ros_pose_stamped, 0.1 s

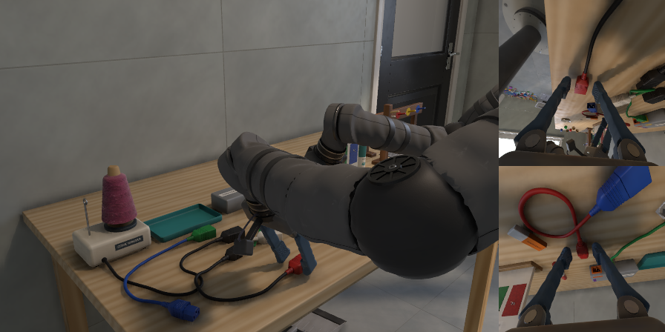R 591 -145 791, 42 -21 -88, 45 89 0, 44. L 519 115 790, -15 -45 -88, 95 -31 0, 47. Camera 291 784 1218, 41 -85 -32, -90 -43 -2
right_pose: {position: {x: 0.5905, y: -0.1447, z: 0.7907}, orientation: {x: 0.223, y: 0.944, z: -0.058, w: 0.236}}
right_gripper: {position: 0.0440}
left_pose: {position: {x: 0.5191, y: 0.1153, z: 0.7904}, orientation: {x: 0.785, y: 0.569, z: -0.198, w: 0.141}}
left_gripper: {position: 0.0469}

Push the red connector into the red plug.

right_pose: {position: {x: 0.5926, y: -0.1456, z: 0.7806}, orientation: {x: 0.222, y: 0.944, z: -0.056, w: 0.237}}
left_pose: {position: {x: 0.5185, y: 0.1123, z: 0.7804}, orientation: {x: 0.785, y: 0.570, z: -0.197, w: 0.142}}
